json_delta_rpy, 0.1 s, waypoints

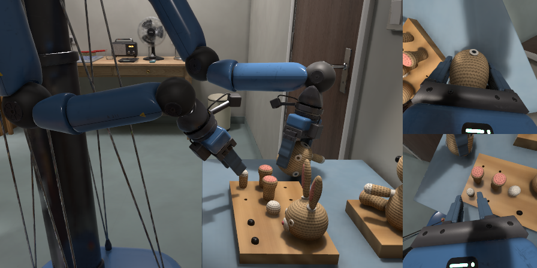R 475 56 868, 27 57 -78, 90 -43 0, 34. L 548 237 827, -14 -20 -97, 19 96 -23, 79. Base. Camera 794 -542 1188, -53 78 -34, 83 56 0

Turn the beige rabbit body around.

{"right": {"position": {"x": 0.2, "y": -0.1, "z": 0.5}, "rotation": {"roll": 0.0, "pitch": 0.1, "yaw": -0.1}}, "left": {"position": {"x": -4.0, "y": -5.5, "z": -1.3}, "rotation": {"roll": -4.1, "pitch": -8.8, "yaw": -24.9}, "grip": 0.74}, "base": {"forward": 0.1, "left": -0.3, "turn_left": 0.0}}
